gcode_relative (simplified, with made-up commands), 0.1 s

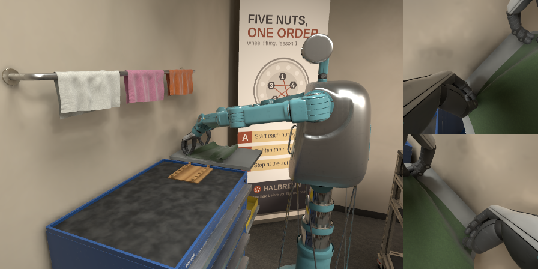R 692 -145 975, 2 0 -100, 99 13 2, 8, tips 15 37 123, 21 59 125, 4 61 125. L 683 61 974, 2 -1 -100, -100 4 -2, 0, tips 16 -44 122, 21 -57 124, 4 -55 124. Base. Camera -27 1288 1439, 44 -86 -24, -89 -46 -1

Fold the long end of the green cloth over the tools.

T1 G91 G1 X0.0 Y0.0 Z0.0 A0.0 B0.0 C0.0 S20.9
T1 M100 (thumb) -0.1 -1.2 -0.2
T1 M100 (middle) -1.0 1.0 0.1
T2 G91 G1 X0.0 Y0.0 Z0.0 A0.0 B0.0 C0.0 S1.1
T2 M100 (thumb) -0.1 1.1 0.1
